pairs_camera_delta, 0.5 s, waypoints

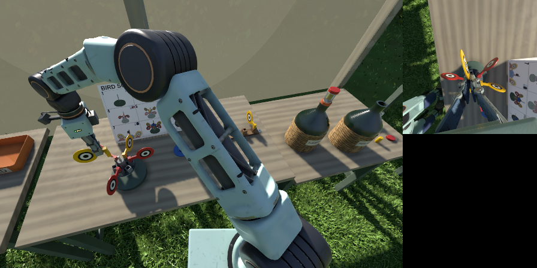R -377 58 654, -4 66 75, -42 -69 59, 5. Base. Camera 772, 0 -64 -77

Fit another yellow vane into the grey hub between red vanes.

position x=-7 y=+44 z=+50 rotation rx=+0.1 ry=-0.4 rz=+0.3 grip=-5 | base forward=+0 left=+0 turn_left=+0.0
